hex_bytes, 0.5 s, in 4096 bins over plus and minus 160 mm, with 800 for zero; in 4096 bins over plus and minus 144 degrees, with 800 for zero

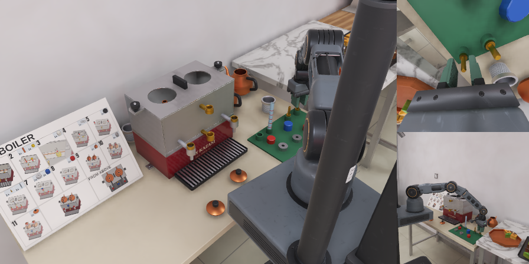R 371 805 1155, 0 100 0, -93 0 -38, 26. Base. Camera 1604, -3 63 77, 100 5 0

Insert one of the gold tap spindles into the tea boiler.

8017FE829800800800FF9800800800
